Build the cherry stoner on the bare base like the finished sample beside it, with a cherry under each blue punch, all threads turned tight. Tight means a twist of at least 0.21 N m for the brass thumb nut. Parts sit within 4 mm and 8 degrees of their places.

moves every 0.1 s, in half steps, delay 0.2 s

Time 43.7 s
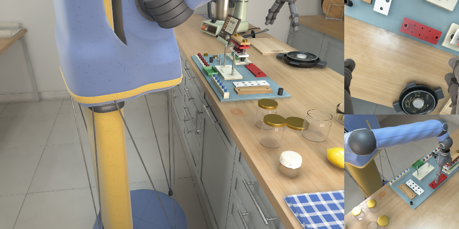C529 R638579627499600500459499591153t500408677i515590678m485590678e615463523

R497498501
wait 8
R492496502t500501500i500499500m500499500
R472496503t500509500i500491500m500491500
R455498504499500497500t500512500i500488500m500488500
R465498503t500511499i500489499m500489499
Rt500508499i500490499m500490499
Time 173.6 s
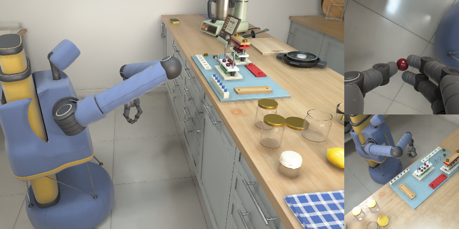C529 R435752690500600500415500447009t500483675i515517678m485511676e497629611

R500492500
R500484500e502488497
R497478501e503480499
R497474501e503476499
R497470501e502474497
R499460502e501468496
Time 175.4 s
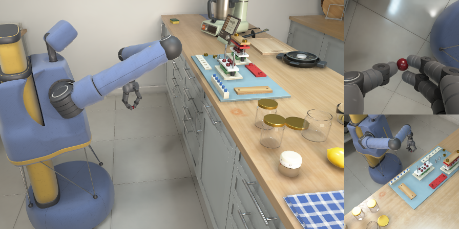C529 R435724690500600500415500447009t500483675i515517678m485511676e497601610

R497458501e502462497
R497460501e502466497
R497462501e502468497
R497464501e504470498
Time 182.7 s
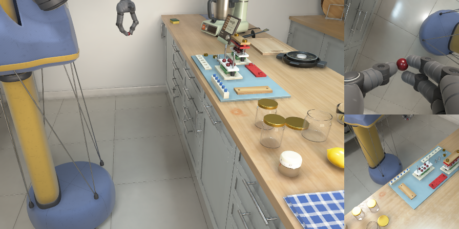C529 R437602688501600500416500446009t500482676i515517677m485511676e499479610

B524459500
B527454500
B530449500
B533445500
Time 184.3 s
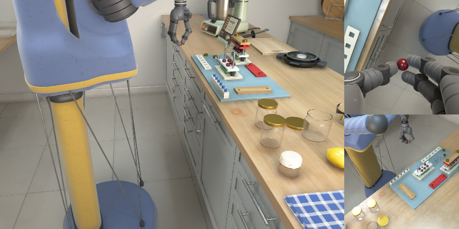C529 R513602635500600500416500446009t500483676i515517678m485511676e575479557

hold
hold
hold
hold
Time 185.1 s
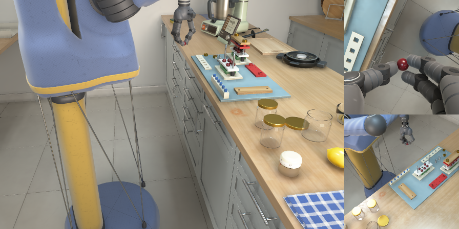C529 R519601635500600500416500446009t500483676i515517678m485511676e577478552

R610520496500494500500e522520440
R613526495501494498500e518518447
R610532496501494498500
R608536496499494497500
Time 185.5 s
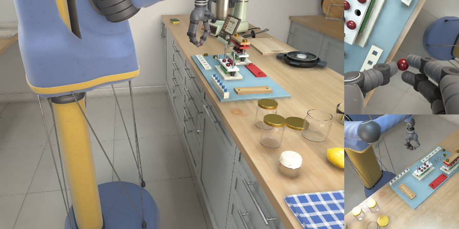C529 R542604634499600500418500442009t500483676i515517678m485511676e582482540

R605542497499496497500
R598546497501496498500e514534478
R573546498501496498500
R546540499
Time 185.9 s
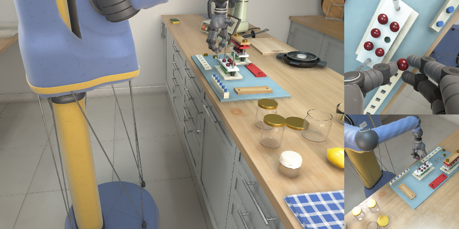C529 R566614632499600500421499439009t500483676i515517678m485511676e585489534

R521528501
R503514502
R496504502
hold
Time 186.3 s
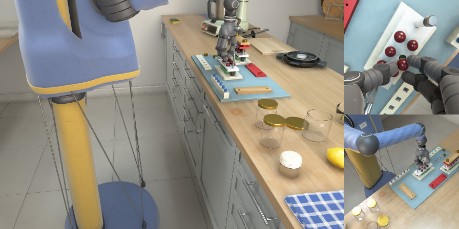C529 R573621632499600500421499438008t500483676i515517678m485511676e587493533

hold
R497516501
R497532501
R497524501
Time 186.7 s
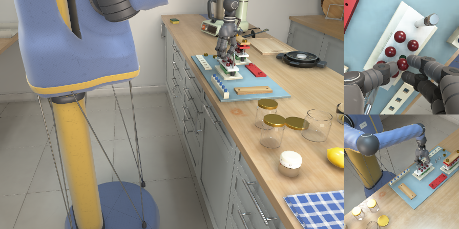C529 R573623632500600500421500438008t500483676i515517678m485511676e587495534

hold
hold
hold
hold
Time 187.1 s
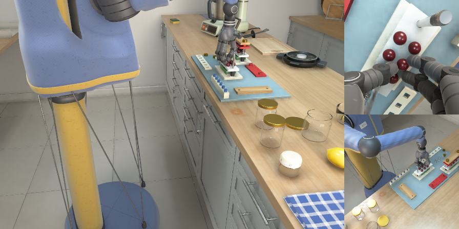C529 R573626632499600500421500438008t500483676i515517678m485511676e588497534

hold
R497496501t500502499i500496499
Rt500499500i500499500
Rt500498500i500501500m500502500
R496496502t500498500i500503500m500503500
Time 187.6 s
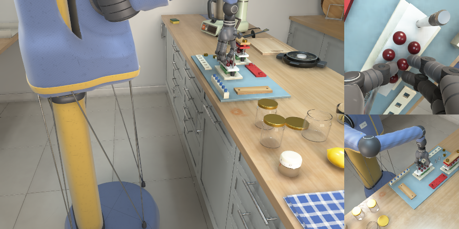C529 R573626632500600500421500438010t500482676i515518678m485511676e588497534

Rt500498500m500504500
Ri500502500
Rm500504501
Rt500499500m500505501
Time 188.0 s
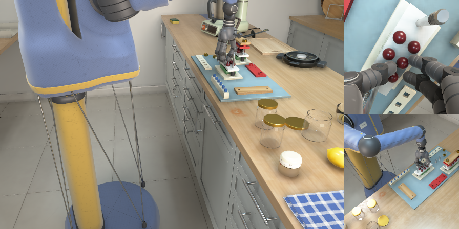C529 R573626632500600500421500438015t500480676i515521678m485514676e587497534

Rm500505502
R497494501t500499500m500504501
R497482501
R497462501t500499501
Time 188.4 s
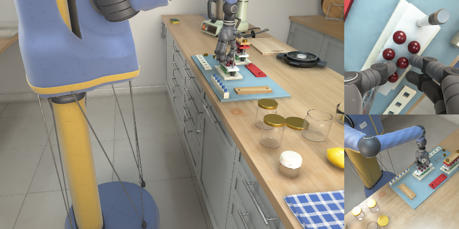C529 R573626632500600500421500438019t500479676i515521678m485519678e587496534

R497438505e490462493
R496416514e483448501
R495396540498498499500
R494402570
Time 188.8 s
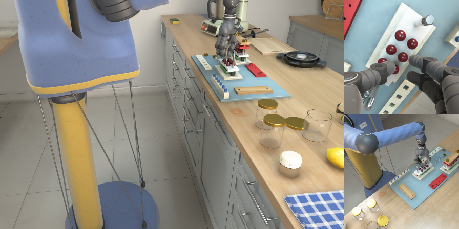C529 R573613633500600501421500438020t500478677i515521678m485520678e585488533

R495442607500498500500
R495494628e477506616
R494538630
R495566621501498498500
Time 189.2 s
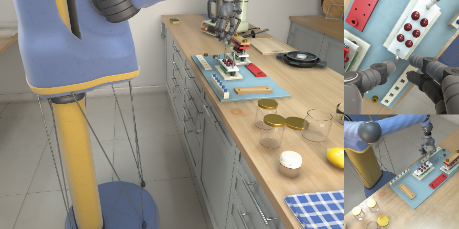C529 R572601654499600500422500437021t500478677i515521678m485520678e579482551

R495586607501498498500
R495592588
R494588561
R496572536e494552542
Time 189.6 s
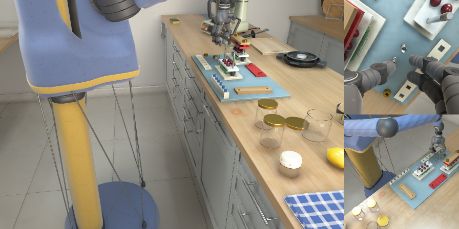C529 R572618678499600499423499437021t500478677i515521678m485520678e575495575

R498544513
R499518502
hold
hold
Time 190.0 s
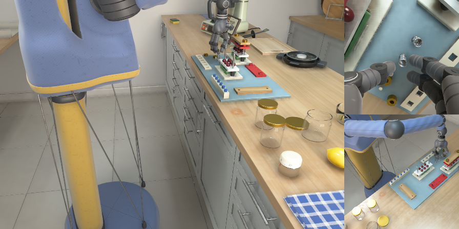C529 R572628682500600500423499437021t500478677i515521678m485520678e574501581

hold
R498502503500498500500
R498510503
R498526503
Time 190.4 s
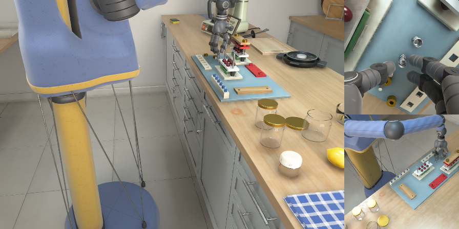C529 R572629682500600500423500436021t500478677i515521678m485520678e574502581

R497538501
R497526501
R497508501
hold
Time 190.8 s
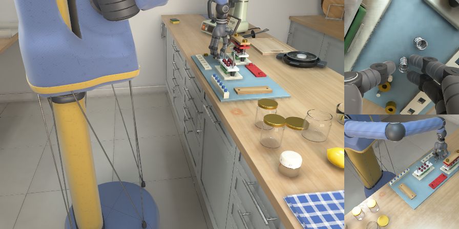C529 R572635683500600500423500436021t500478677i515521678m485520678e574506582

hold
hold
Rt500505500i500495500m500497501
Rt500506500m500496501
Rt500506500i500494500m500495500
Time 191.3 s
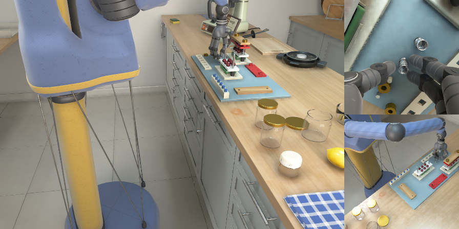C529 R572635683500600500423500436020t500478677i515521678m485520678e574506582

Rt500506500i500494500m500494500
Rt500506500i500494500m500494500
Rt500501500i500498500m500499500
Rt500504498i500498499m500497499
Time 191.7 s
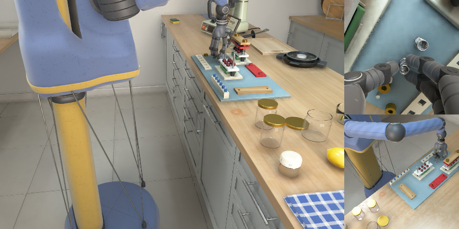C529 R572636683500600500423500436009t500484677i515515678m485516678e574506582

Rt500507496i500496497m500495497
R497496501t500509496i500494497m500493497
R497482501
R497464498t500506498i500496499
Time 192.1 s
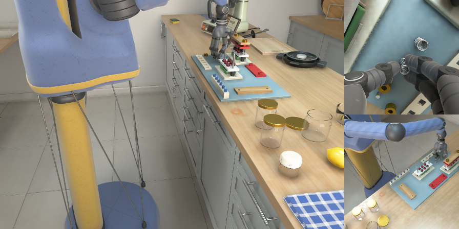C529 R572636683500600500423500436005t500486677i515513678m485515679e574506582

R499442483t500505498i500497499m500495498
R501424462
R504406436e513436432
R506398413e515430414
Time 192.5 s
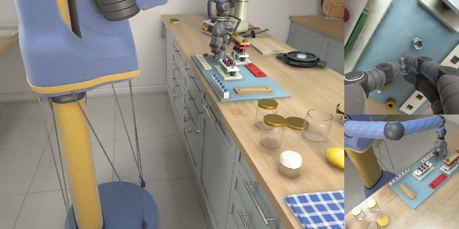C529 R572626680500600500423500436004t500487676i515513678m485514678e576499576

R509398403t500506498i500496499m500494498e515432400
R510406401499498502500t500507497i500495498m500493497
R508428412
R505454434
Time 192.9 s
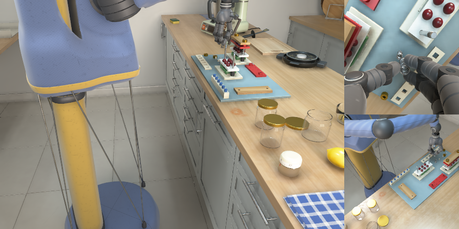C529 R574605661501600501423501436004t500487677i515513678m485514678e579483554

R501482465
R498500492
Rt500506498i500496499m500494498
R496500502t500505498i500497499m500495498
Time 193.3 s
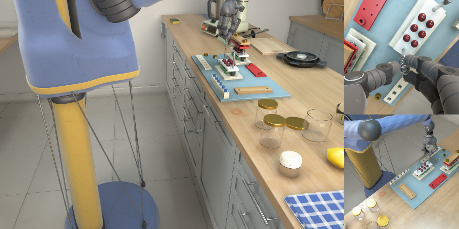C529 R575597649500600501424501435004t500487676i515512678m485514678e580480544

hold
hold
hold
R499502502
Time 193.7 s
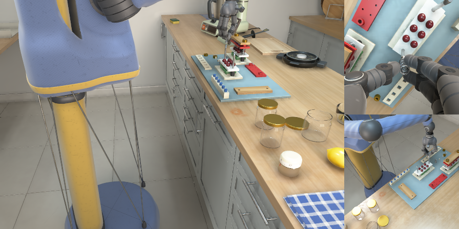C529 R575598649500600500424500435004t500487677i515513678m485514678e580480544

R499506502
R499510502
R497514501
R497530501
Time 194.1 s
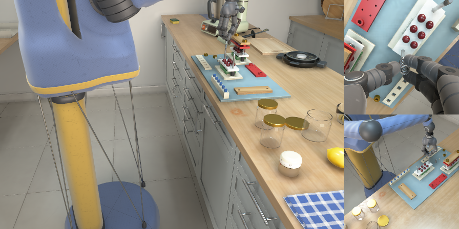C529 R576599649500600500424500435004t500487677i515513678m485514678e580481545

R497548501
R496568502e512540515
R496578502
R497568501t500506498m500494498
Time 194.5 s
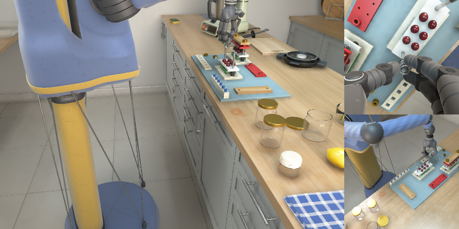C529 R576606649500600500424500435004t500487677i515513678m485514678e582485546

R497548501t500507497i500496499
R497522501t500508497m500493498
R496504499t500505498i500497499m500495498
hold
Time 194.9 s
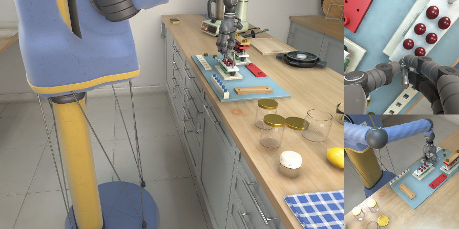C529 R576621649499600500424500435004t500487677i515512678m485514678e584494549

R497498501
Rt500504498i500498499m500496498
Rt500502500i500499500m500499500
R497496501t500499500i500501500m500501500
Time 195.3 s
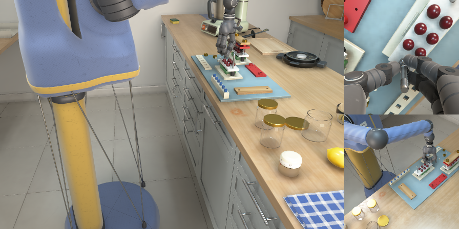C529 R576621649500600500424500435005t500486677i515512678m485514678e584494549

Rt500498500i500502500m500502500
Rt500497500i500504500m500503500
Rt500496500i500505500m500504500
Rt500494500i500507500m500507500
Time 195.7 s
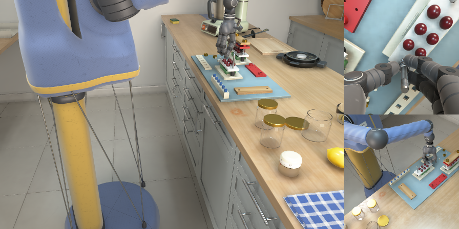C529 R576621649500600500424500435008t500484677i515514678m485516678e584494549

Ri500505500m500504500
Ri500503500m500502500
R497490501
R497480501
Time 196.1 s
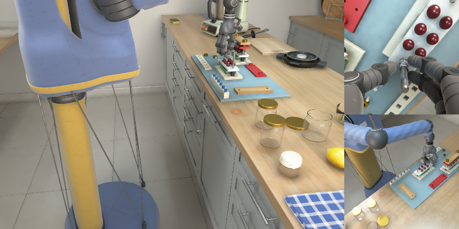C529 R576621649500600500424500435020t500478677i515520678m485521678e584494549

R496464502
R496446502
R496428514e485458505
R494410532e475446520
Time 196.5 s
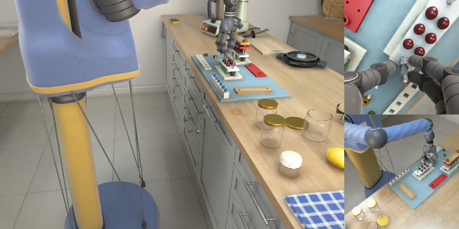C529 R576616649500600500424500435021t500478677i515521678m485521678e583490547

R490440556e478472545
R490512574
R490574577
R493600562
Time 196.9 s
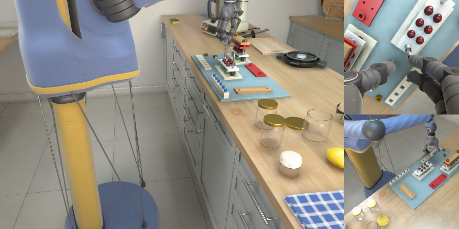C529 R574603658500600501424500435021t500478677i515521678m485521678e579484557

R495598540
R496580521
R495554508e502536518
R494528501
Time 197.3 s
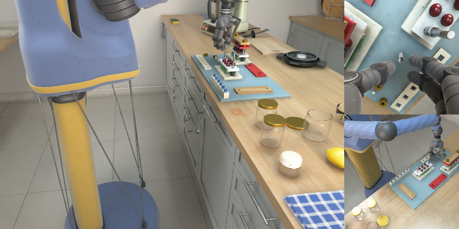C529 R574623669499600499424499435021t500478677i515521678m485521678e579498568

R496510502
hold
hold
hold
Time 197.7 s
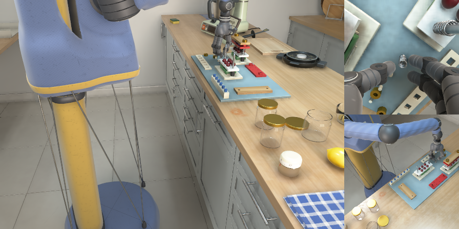C529 R573629670500600500424500435021t500478677i515521678m485521678e579500570

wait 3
R496498499
hold
hold
R497496501
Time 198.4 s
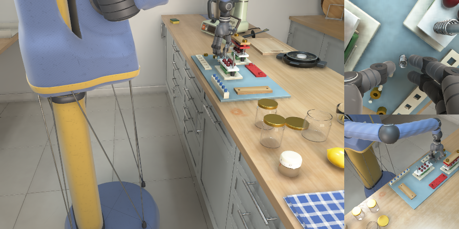C529 R573629670500600500424500435021t500478677i515521678m485521678e579500570

hold
R497500501
R497512501
R499524502
R499528502
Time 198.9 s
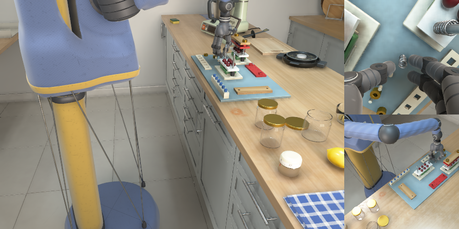C529 R573630670500600500424500435021t500478677i515521678m485521678e579501570

R497524501
R497512501
hold
hold
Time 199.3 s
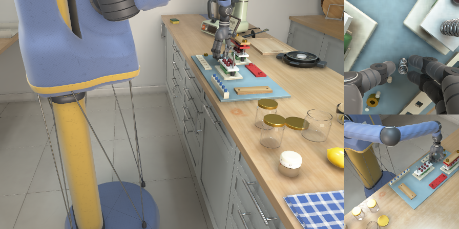C529 R574635670500600500424500435021t500478677i515521678m485521678e579504571

Rt500505500i500496500m500496500
Rt500506500i500495500m500495500
Rt500506500m500495500
Rt500506500i500495500m500495500
Rt500506500i500495500m500495500
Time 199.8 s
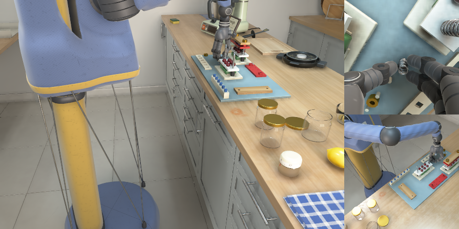C529 R574635670500600500424500435011t500483677i515517678m485517678e580504570

R497498501t500501500i500495500m500499500
Rt500500499i500495500
Ri500494500m500500499
Rt500503499i500497499m500498499
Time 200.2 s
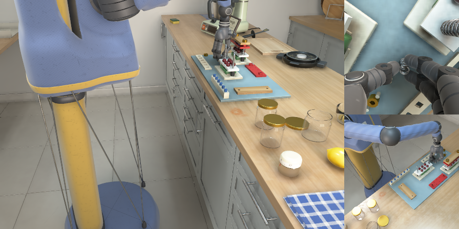C529 R574635670500600500424500435007t500485678i515512679m485516679e580504570

Rt500506498m500496499
Rt500509497i500497498m500494498
Rt500510496i500495497m500492497
R497496501t500507497i500496498m500493498
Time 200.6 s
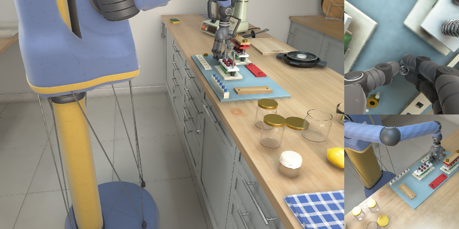C529 R574635670500600500424500435005t500486677i515511678m485516678e580504570

R497482501t500505498i500497499
R497464501i500498499
R495438492
R490416479
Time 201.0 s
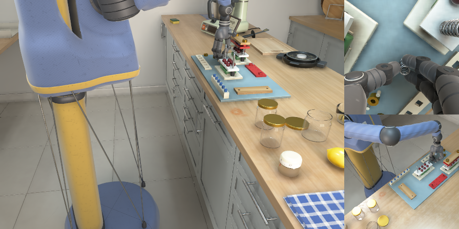C529 R574632670500600500424500435004t500487677i515510678m485516679e579502570

R479400455e500434450
R475394429
R475400407t500507498i500497499m500492497
R481412394499502502500t500507497i500496499
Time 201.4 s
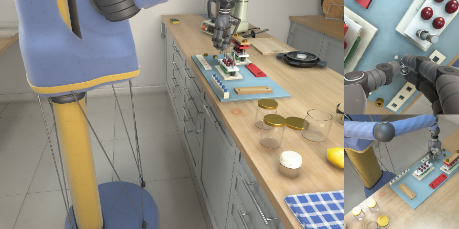C529 R571614663500600501424501435004t500487677i515510678m485516679e579492562

R497426384t500508497m500491497e506454385
R514440380e504462381
R535456377i500496498e504478373
R549476381497502501500e501490381
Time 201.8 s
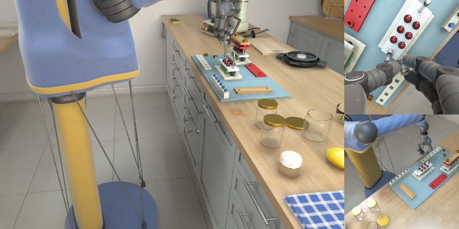C529 R570595635501600502423501436003t500487677i515510678m485515679e581477531

R545508410e494484422
R533530443t500506498i500497499m500492497e494488458
R516526475497500501500t500507497e500502486
R503516492t500506497
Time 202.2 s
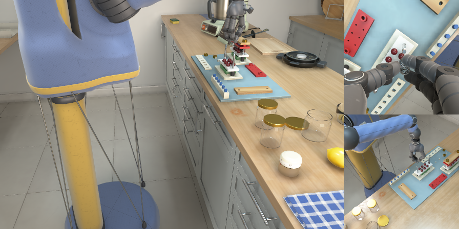C529 R580595615500600501423501436003t500487677i515510677m485515679e580473512

R497504501t500506498i500498499m500493497
Rt500505498
hold
hold
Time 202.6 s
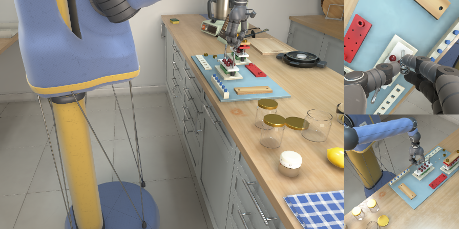C529 R581598614500600500423500436004t500487677i515510678m485515678e580474512

R498502503
R497506505
R498510503
R497514501
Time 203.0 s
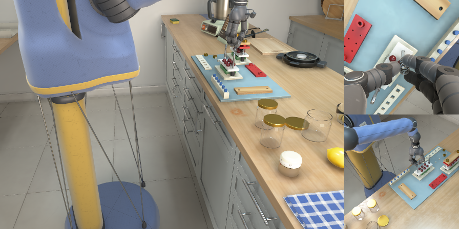C529 R581599614500600500423500436004t500486677i515510678m485515678e581475512

R497530501
R497548501
R497568501e517542514
R496578502e519548515
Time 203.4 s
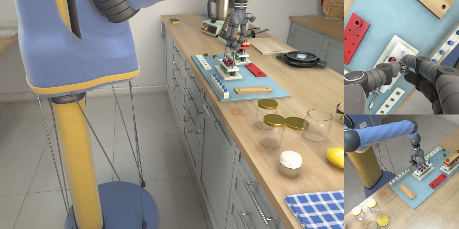C529 R581606614500600500423500436004t500486677i515510678m485515678e583479513

R496566502e517544511
R497546501t500507497i500497499m500493497
R497522501t500508497m500492497
Rt500506498i500498500m500493498
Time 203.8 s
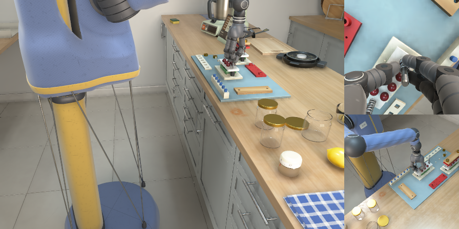C529 R581621614500600500423500436004t500486677i515510678m485515678e586487517

hold
Rt500505498i500498499
Rt500504498m500495498
Rt500501499i500500499m500498499
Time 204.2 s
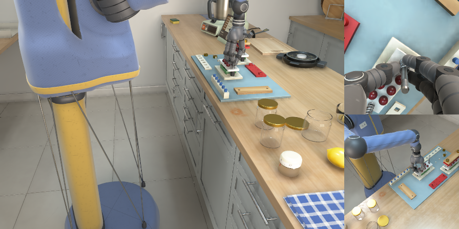C529 R581621614500600500423500436004t500486677i515510678m485515678e586488517

R496496502t500499500i500501500m500501500
Rt500498500i500503500m500502500
Rt500497500i500504501m500503500
R497496501t500496500i500505501m500504500
